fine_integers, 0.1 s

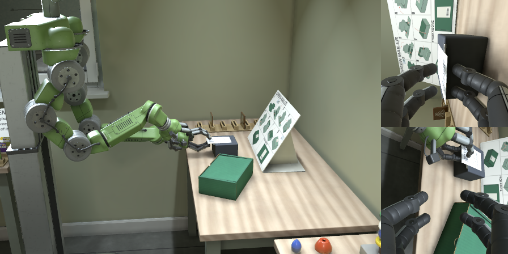R 512 -4 934, 56 45 -70, 79 -3 61, 44, tips 18 -30 146, 18 30 147, -18 30 146, -18 -30 147. L 656 167 857, 98 -8 -16, -16 1 -99, 20, tips 18 18 147, 18 -18 147, -18 -18 146, -18 18 147. Base. Camera 265 -1641 1599, 16 93 -34, 98 -17 -2
51182,-427,93419,18267,20897,11539,4441,1807,-3006,14642,1842,3035,14690,-1842,3035,14644,-1842,-2981,14663,65596,16696,85696,-12810,13913,-11848,2002,1812,1783,14681,1842,-1819,14655,-1842,-1799,14635,-1842,1786,14654,0,0,0

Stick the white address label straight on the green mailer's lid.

51222,-429,93395,18271,20898,11539,4453,1806,-2983,14575,1842,2961,14645,-1842,3067,14710,-1842,-2997,14661,65699,16703,85620,-12817,13932,-11842,1080,1812,1192,14682,1842,-1326,14656,-1842,-1458,14635,-1842,1293,14654,9,14,-2
